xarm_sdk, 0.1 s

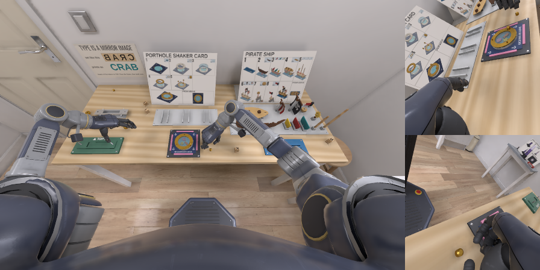R 428 -44 35, 0 0 -100, -51 86 0, 16, tips 17 25 106, 17 69 107, 6 44 74, -10 40 65, -21 39 59. L 449 402 112, -1 0 -100, -62 79 0, 96, tips 15 7 124, 23 -123 116, 4 -123 122, -9 -37 59, -21 -38 54. Base. Head 0 58. Camera 102 1 667, 53 0 -85, 0 -100 0
right.set_servo_cartesian([427.6, -43.8, 35.4, -180.0, 0.0, -149.6])
right.set_gripper_position(141)
right.move_thumb(17.3, 25.1, 106.3)
right.move_index(17.1, 68.5, 107.5)
right.move_middle(6.3, 43.5, 74.0)
right.move_ring(-9.6, 39.6, 65.5)
right.move_little(-21.0, 38.9, 59.1)
left.set_servo_cartesian([449.3, 401.6, 112.3, 179.8, -0.3, -142.0])
left.set_gripper_position(850)
left.move_thumb(14.6, 6.8, 124.4)
left.move_index(23.1, -123.2, 115.6)
left.move_middle(4.0, -123.3, 122.1)
left.move_ring(-9.4, -37.5, 58.7)
left.move_little(-21.3, -37.9, 54.3)
base.move(0.0, 0.0, 0.0)
head.move(-0.1, 58.0)

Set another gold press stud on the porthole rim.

right.set_servo_cartesian([426.6, -43.4, 29.7, -180.0, -0.1, -149.7])
right.set_gripper_position(143)
right.move_thumb(17.3, 24.7, 107.1)
right.move_index(16.9, 68.6, 107.4)
right.move_middle(6.3, 43.5, 74.1)
right.move_ring(-9.7, 39.7, 65.6)
right.move_little(-20.8, 38.9, 59.1)
left.set_servo_cartesian([449.2, 401.2, 112.4, 179.8, -0.3, -142.0])
left.set_gripper_position(846)
left.move_thumb(14.6, 6.5, 124.4)
left.move_index(23.1, -124.3, 115.2)
left.move_middle(4.1, -123.4, 122.0)
left.move_ring(-9.6, -37.5, 58.2)
left.move_little(-20.5, -37.8, 55.2)
